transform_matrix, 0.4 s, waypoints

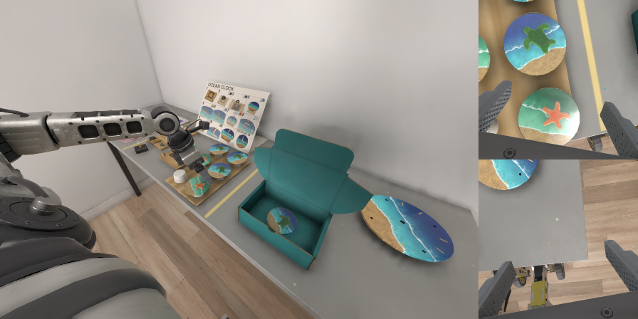R 343 -300 267, 17 0 -98, 0 -100 0, 104. L 395 377 98, 32 -18 -93, -47 -88 1, 104. Base. Camera 113 48 450, 67 44 -59, 55 -83 0
right matrix: 0.985 0.000 0.173 0.343 -0.001 -1.000 0.003 -0.300 0.173 -0.003 -0.985 0.267; gripper: 0.104
left matrix: 0.821 -0.474 0.320 0.395 -0.439 -0.881 -0.178 0.377 0.366 0.005 -0.931 0.098; gripper: 0.104
base: 0.000 0.000 0.000

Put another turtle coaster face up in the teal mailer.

right matrix: 0.985 -0.001 0.173 0.343 -0.001 -1.000 0.003 -0.300 0.173 -0.003 -0.985 0.267
left matrix: 0.754 -0.583 0.305 0.468 -0.541 -0.813 -0.215 0.395 0.373 -0.003 -0.928 0.095
